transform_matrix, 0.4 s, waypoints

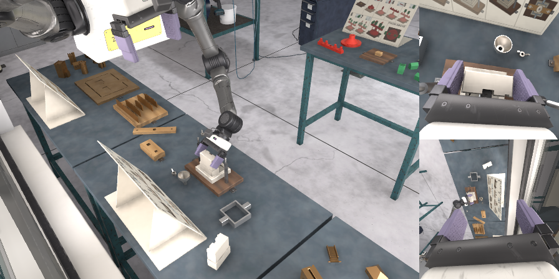R 580 -204 754, 9 10 -99, 9 -99 -9, 94. L 298 102 100, 0 -75 -66, -100 1 -1, 88. Base. Camera 1165 -517 1016, -64 47 -61, 63 77 -6
right matrix: 0.992 0.087 0.086 0.580 0.078 -0.992 0.100 -0.204 0.094 -0.093 -0.991 0.754; gripper: 0.094
left matrix: -0.007 -1.000 0.000 0.298 -0.665 0.005 -0.747 0.102 0.747 -0.005 -0.665 0.100; gripper: 0.088
base: 0.000 0.000 0.000

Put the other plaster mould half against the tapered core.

left matrix: -0.007 -1.000 0.000 0.298 -0.665 0.005 -0.747 0.129 0.747 -0.005 -0.665 0.190
